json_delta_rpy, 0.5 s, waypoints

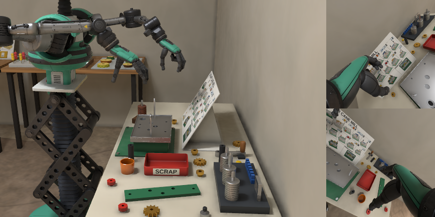R 340 -379 355, 0 0 -100, 100 -1 0, 96, tips 15 -12 123, 21 106 124, 4 106 125, -13 107 122, -28 104 102. L 501 -30 322, -1 0 -100, -94 33 1, 62, tips 15 -8 124, 24 -83 126, 6 -86 125, -10 -40 66, -21 -39 60. Base. Camera 478 -1683 692, -1 95 -33, 100 1 0

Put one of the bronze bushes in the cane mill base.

{"right": {"position": {"x": -0.4, "y": -0.5, "z": -0.3}}, "left": {"position": {"x": 8.2, "y": 40.3, "z": -103.0}, "rotation": {"roll": -0.4, "pitch": -0.1, "yaw": -22.4}, "grip": 0.52, "thumb": {"thumb_x": 0.0, "thumb_y": -4.9, "thumb_z": 0.0}, "index": {"index_x": 0.0, "index_y": 3.3, "index_z": 0.0}, "middle": {"middle_x": 0.0, "middle_y": 6.4, "middle_z": 0.0}, "ring": {"ring_x": -0.1, "ring_y": -0.1, "ring_z": -0.2}, "little": {"little_x": 0.5, "little_y": -0.1, "little_z": -0.4}}, "base": {"forward": 0.0, "left": -0.1, "turn_left": 0.0}}
